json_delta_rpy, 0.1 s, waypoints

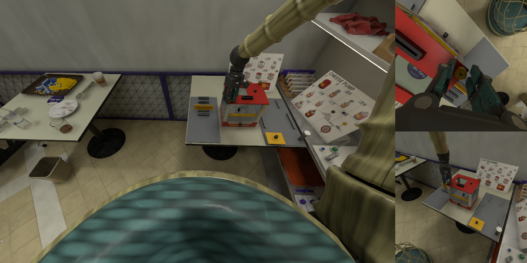R 727 -176 259, 0 0 -100, -43 90 0, 35. Base. Camera 123 0 766, 58 1 -81, 1 -100 0

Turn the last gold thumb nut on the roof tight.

{"arm": {"position": {"x": -0.8, "y": 0.0, "z": 0.1}, "rotation": {"roll": 0.3, "pitch": -0.3, "yaw": 51.3}}}
